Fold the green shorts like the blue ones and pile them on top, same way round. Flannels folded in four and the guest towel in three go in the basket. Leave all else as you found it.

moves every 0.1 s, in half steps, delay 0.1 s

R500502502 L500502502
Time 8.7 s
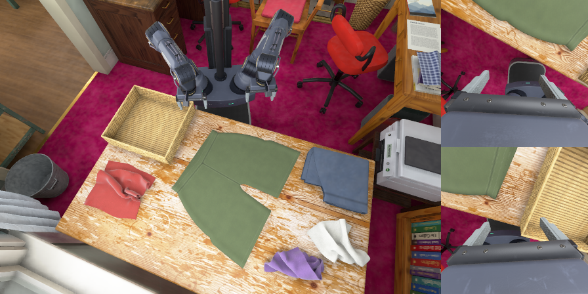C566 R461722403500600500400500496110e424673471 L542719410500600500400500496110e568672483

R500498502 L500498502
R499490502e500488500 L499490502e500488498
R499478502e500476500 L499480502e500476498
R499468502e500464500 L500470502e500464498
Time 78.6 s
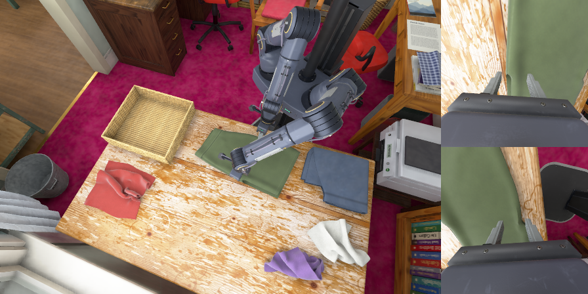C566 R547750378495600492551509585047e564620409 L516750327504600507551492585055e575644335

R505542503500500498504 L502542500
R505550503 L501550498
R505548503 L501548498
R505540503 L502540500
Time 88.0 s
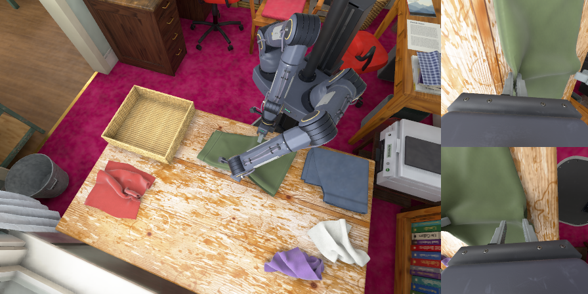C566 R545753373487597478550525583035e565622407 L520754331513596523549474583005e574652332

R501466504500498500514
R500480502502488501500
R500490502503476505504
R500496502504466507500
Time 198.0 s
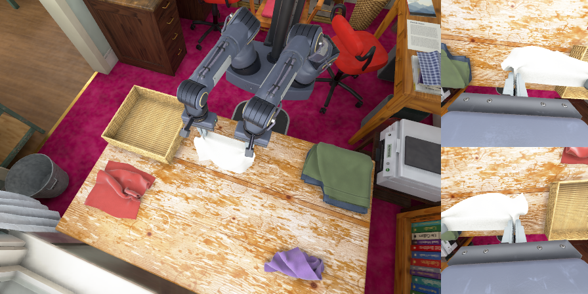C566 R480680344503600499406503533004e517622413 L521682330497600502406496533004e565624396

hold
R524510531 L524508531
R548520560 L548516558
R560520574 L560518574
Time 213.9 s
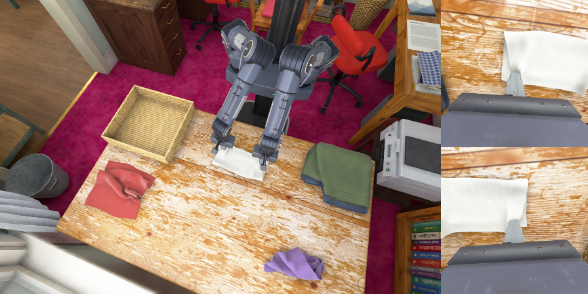C566 R496757362500600501406500533000e531641402 L545757343500600500406500533000e561637388

R499526502 L502526501
R500524502 L502524501
R500522502 L502520501
R498518500 L502518501
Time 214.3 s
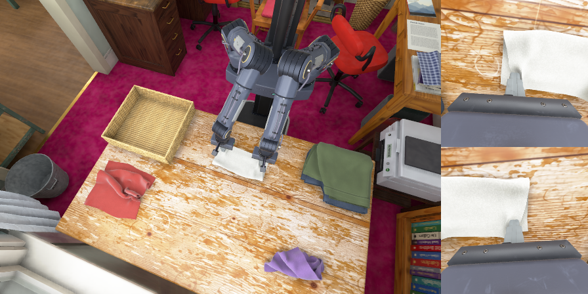C566 R496763362500600501406500533000e530645400 L545763343500600500406500533000e560640386

R497516503 L502516501
R499514504 L502514501
R499512504 L502512501
R497508505 L504508501
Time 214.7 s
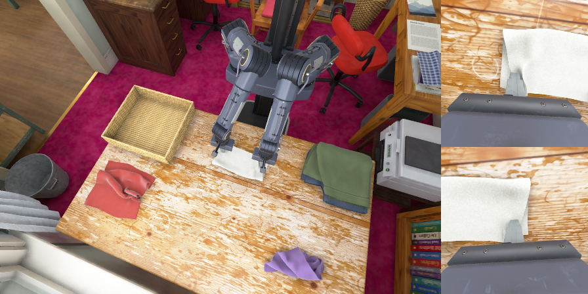C566 R496766362500600500406500534000e529647399 L545766343500600500406500533000e560642384

R497506505 L506506500
R496506507 L508504500
R494506508 L509504502
R492506508 L511504501
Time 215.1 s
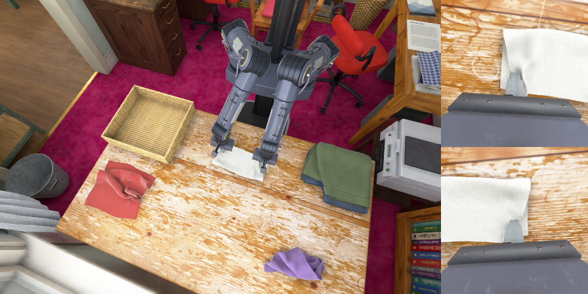C566 R495766363500600500406500533000e528647399 L546766343500600500406500533000e560643384

R490504509 L513504501
R488504511 L515504502
R488506511 L517504502
R488506511 L519504501
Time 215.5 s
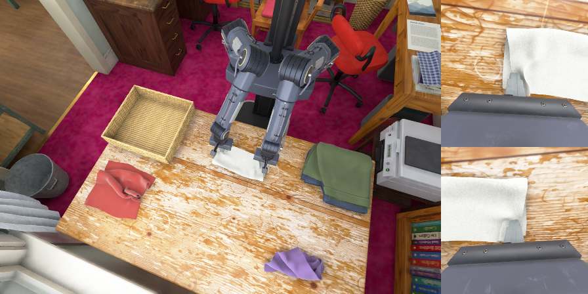C566 R494766364500600500406500533000e527646399 L548766343500600500406500533000e561642383

R486504512 L518504499
R485504512 L518504499
R485506512 L517504502
L513504503
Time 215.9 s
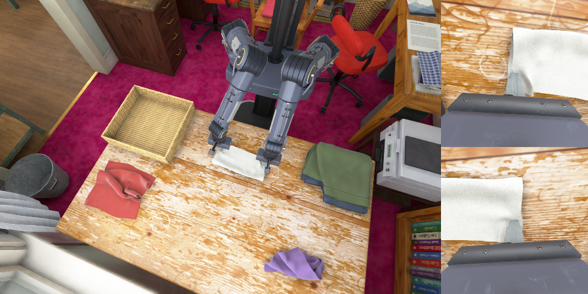C566 R492766365500600500406500533000e525646399 L550766343500600500406500533000e563642382

R494504508
hold
hold
hold
R497492505 L502490501
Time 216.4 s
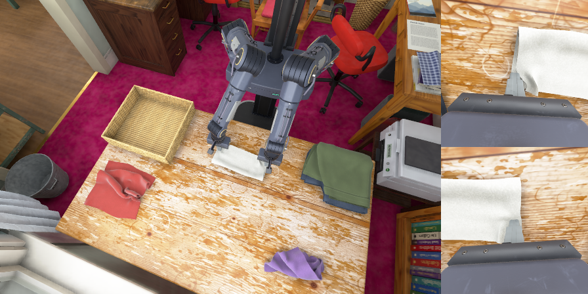C566 R491766366500600500406500533000e524645399 L552767343500600500406500533000e564641382

R497478505e515486509 L501476504
R501472504 L499470504
R505476505 L498476507
R507486504 L494486510
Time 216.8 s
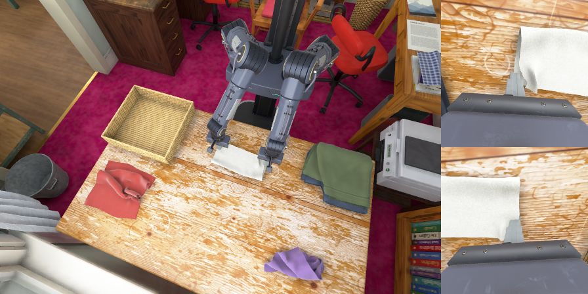C566 R491763366500600500406500534000e526643400 L552762343500600500406500533000e564638384

R510496506 L491492513
R519500512 L483496521
R527500518 L476498529
R530500519 L477500531
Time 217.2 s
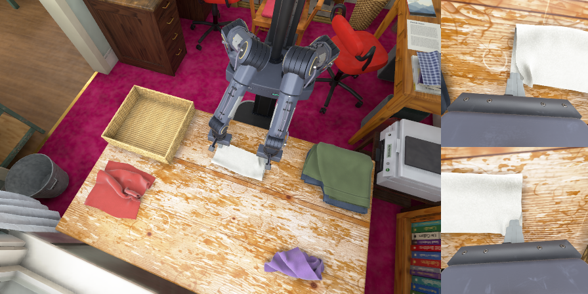C566 R493761367500600500406500533000e528641402 L550760345500600500406500533000e563636386

R525502516 L480502526
R515508509 L489508515
R505514505 L498514507
R500520502 L502522501
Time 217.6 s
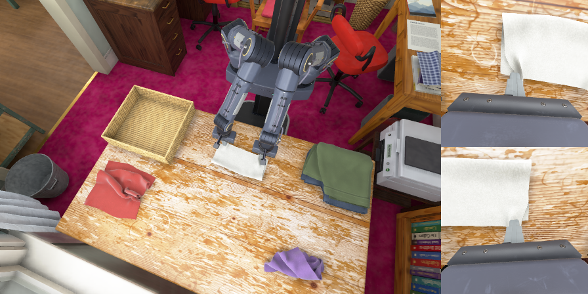C566 R498761371500600500406500533000e531639403 L545760350500600500406500533000e560635389

R499522502 L504524499
R497522503 L504524499
R497520503 L506520500
R494516501 L508516500
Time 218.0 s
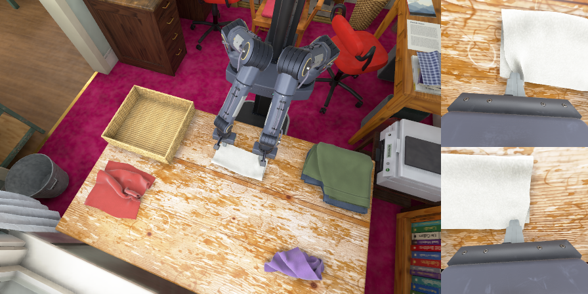C566 R498765371500600501406500534000e529642401 L546765350500600500406500533000e559639387

R492510502 L510510499
R490508502 L510508498
R488508503500500502500 L512506497
R487508505 L514506497
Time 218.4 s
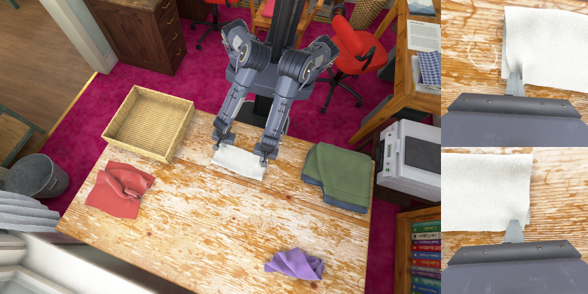C566 R497766371500600500406500533000e528643400 L547766350500600500406500533000e560640386

R485508506 L516506496
R483508506 L515504494
R481508505500500502500 L517506494
R481508505 L517506494
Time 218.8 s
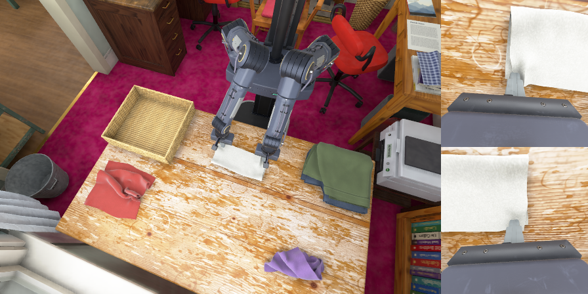C566 R495767371500600500406500533000e526643400 L550766349500600500406500533000e562640384

R479508505 L519504493
R479508507e497506497 L521506493
R477506508e497506497 L519506493
L513504495
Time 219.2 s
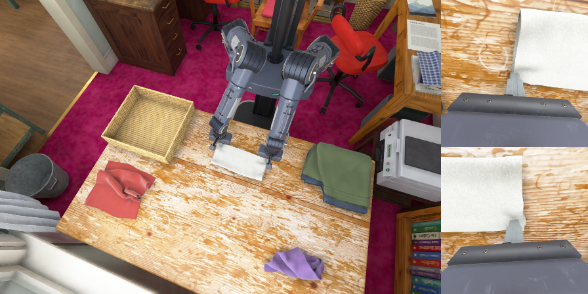C566 R493767371500600500406500533000e525643400 L553767347500600500406500533000e564640383

L508504498
hold
hold
R495478505 L502474501
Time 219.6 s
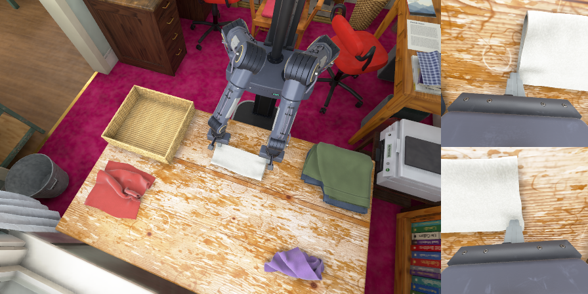C566 R491766371500600500406500533000e524643400 L554767347500600500406500533000e565640382

R495448505500500502511 L502446501500500500510e503458528
R500440502 L500436502500500500508e506452532
R504452501500500500529 L505442503500500500514
R511464495 L513450501
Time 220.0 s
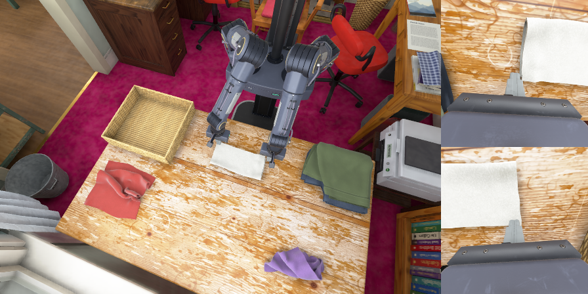C566 R491758372499600500406499533006e526637403 L554758347500600500406500533000e566633386

R519466493500500500526 L521452501500500500517
R528468489 L530452503
R535472485500500502521 L538454503501500498515
R543476481 L546460501
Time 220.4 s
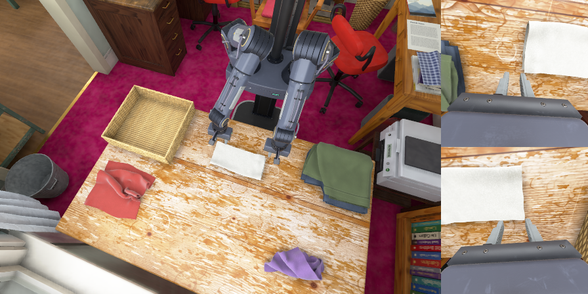C566 R494750370500600500406500533047e530633407 L558747347500600500406500533023e571624390

R550480477500500500521e545500513 L554462501500500500509
R555484474 L563464503
R564488469500500500522 L569468503500500500509
R568492468 L573474502
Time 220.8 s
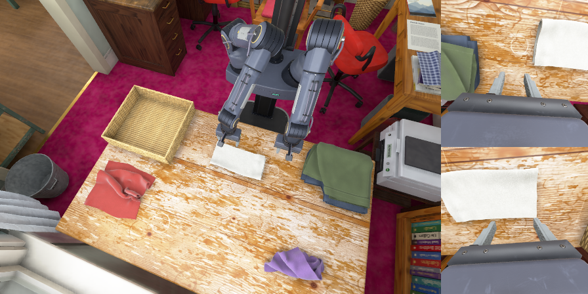C566 R505745365499600500406499533082e539633410 L569738347500600500406500533041e579617393

R570496468 L575478502
R545498481 L548488502
R516500496 L517496502
hold
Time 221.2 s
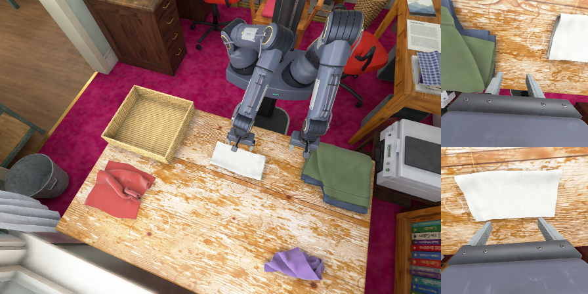C566 R518744359499600501406499533100e547635411 L583733347500600500406500533050e589613394

hold
hold
hold
R493520481
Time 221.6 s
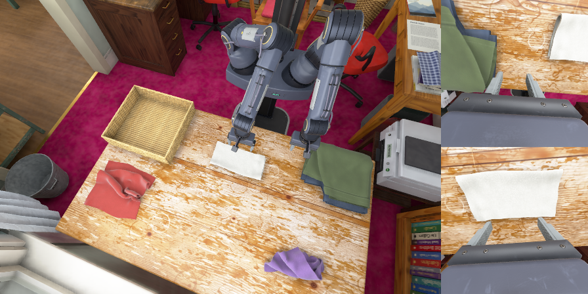C566 R518744359499600500406499533100e547635411 L583733347500600500406500533050e589613394

R487538464500500500497e488544468 L499502502
R485548458500498498500e485550465
R489546464
R491544473
